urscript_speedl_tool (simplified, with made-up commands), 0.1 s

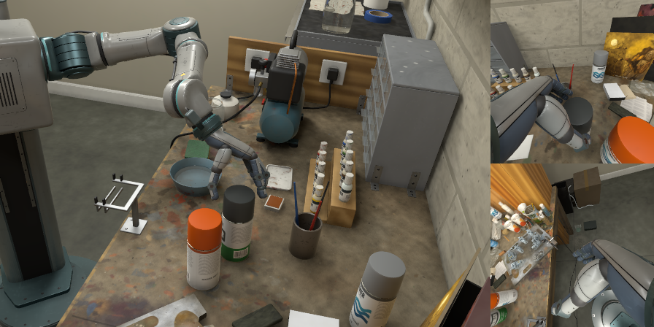R -470 435 625, 78 62 9, -35 55 -76, 93, tips 15 -10 122, 21 103 119, 4 105 123, -13 105 119, -28 101 98. L 32 567 734, 7 83 -55, -99 0 -14, 84, tips 16 2 122, 21 -97 121, 4 -96 123, -12 -96 120, -28 -95 102. Camera 728, 4 56 83, 100 -8 0

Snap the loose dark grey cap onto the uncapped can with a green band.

right: speedl(in_tool([0.000, 0.000, 0.000, 0.00, 0.00, 0.00]), a=5)
right: rq_move(0)
right: set_thumb([0.000, 0.000, 0.000])
right: set_index([0.000, 0.000, 0.000])
right: set_middle([0.000, 0.000, 0.000])
right: set_ring([0.000, 0.000, 0.000])
right: set_little([0.000, 0.000, 0.000])
left: speedl(in_tool([0.020, 0.052, -0.168, 0.00, 0.00, 0.00]), a=5)
left: rq_move(15)
left: set_thumb([0.000, 0.000, 0.000])
left: set_index([0.000, 0.000, 0.000])
left: set_middle([0.000, 0.000, 0.000])
left: set_ring([0.000, 0.000, 0.000])
left: set_little([0.000, 0.000, 0.000])
